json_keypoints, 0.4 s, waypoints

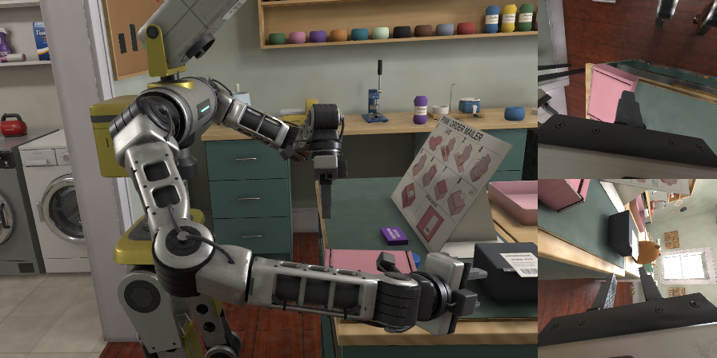R 607 -332 973, 72 63 -29, 22 20 96, 40. L 377 -86 1008, 1 -34 -94, 0 94 -34, 0. Base. Camera 359 -1002 1375, -11 95 -30, 99 10 -5
{"right": {"points": [520.6, -407.4, 1008.3, 600.3, -337.4, 944.7, 613.2, -325.7, 1001.9]}, "left": {"points": [376.3, -45.0, 1121.3, 377.2, -76.5, 1005.1, 377.1, -95.3, 1011.9]}, "base": [0.0, 0.0, 0.000]}

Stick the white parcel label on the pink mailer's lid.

{"right": {"points": [524.4, -405.7, 1006.5, 603.7, -335.4, 942.7, 616.8, -323.8, 999.9]}, "left": {"points": [380.4, -44.1, 1119.9, 380.7, -75.6, 1003.7, 380.7, -94.4, 1010.6]}, "base": [69.3, 2.9, 0.086]}
